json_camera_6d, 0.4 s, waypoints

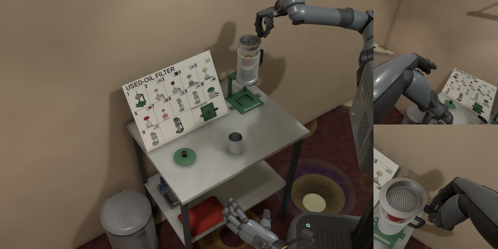R 315 -380 1610, -2 71 70, -57 -58 58, 9, tips 17 33 123, 25 59 125, 6 59 124, -14 43 56. L 179 245 1131, -6 -46 89, 95 26 20, 96, tips 17 13 122, 29 -106 123, 6 -107 125, -18 -107 121. Base. Camera 1978, -6 -70 -71
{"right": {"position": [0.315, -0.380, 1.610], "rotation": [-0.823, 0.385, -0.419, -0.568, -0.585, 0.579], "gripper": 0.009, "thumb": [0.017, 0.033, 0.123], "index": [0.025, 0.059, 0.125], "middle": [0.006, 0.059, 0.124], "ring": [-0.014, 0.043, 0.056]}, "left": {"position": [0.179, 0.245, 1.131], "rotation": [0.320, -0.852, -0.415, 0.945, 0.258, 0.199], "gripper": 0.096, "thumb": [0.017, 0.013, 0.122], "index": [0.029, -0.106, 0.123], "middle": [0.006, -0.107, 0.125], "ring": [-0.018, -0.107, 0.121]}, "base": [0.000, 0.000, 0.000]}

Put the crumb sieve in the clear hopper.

{"right": {"position": [0.316, -0.370, 1.620], "rotation": [-0.823, 0.384, -0.419, -0.568, -0.586, 0.578], "gripper": 0.000, "thumb": [0.022, 0.070, 0.104], "index": [0.023, 0.038, 0.115], "middle": [0.006, 0.041, 0.114], "ring": [-0.014, 0.043, 0.056]}, "left": {"position": [0.179, 0.245, 1.130], "rotation": [0.320, -0.852, -0.415, 0.945, 0.258, 0.199], "gripper": 0.096, "thumb": [0.017, 0.013, 0.122], "index": [0.029, -0.106, 0.124], "middle": [0.006, -0.107, 0.125], "ring": [-0.018, -0.107, 0.121]}, "base": [0.000, 0.000, 0.000]}
